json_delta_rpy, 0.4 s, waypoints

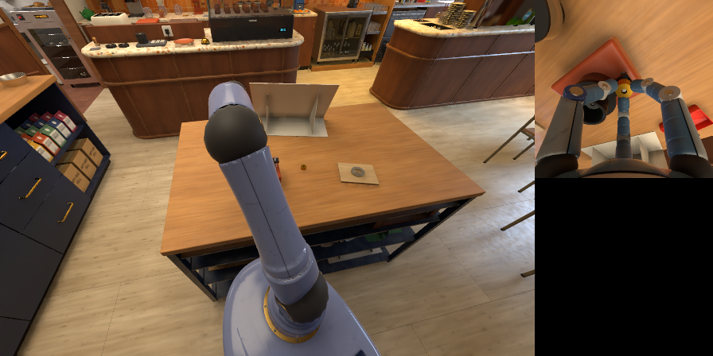R 546 -88 134, 0 1 -100, 100 6 0, 20, tips 0 -18 146, 15 10 146, -15 8 146. Base. Head -30 48. Camera 8 111 645, 58 -34 -74, -50 -86 0

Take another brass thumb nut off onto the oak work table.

{"arm": {"position": {"x": -0.6, "y": 0.8, "z": 0.0}, "rotation": {"roll": 0.0, "pitch": 0.0, "yaw": 49.7}, "grip": 0.03, "thumb": {"thumb_x": 0.0, "thumb_y": 12.1, "thumb_z": -5.0}, "index": {"index_x": -15.1, "index_y": -12.0, "index_z": -9.0}, "middle": {"middle_x": 14.9, "middle_y": -6.9, "middle_z": -8.0}}, "base": {"forward": 0.0, "left": 0.2, "turn_left": 0.0}}
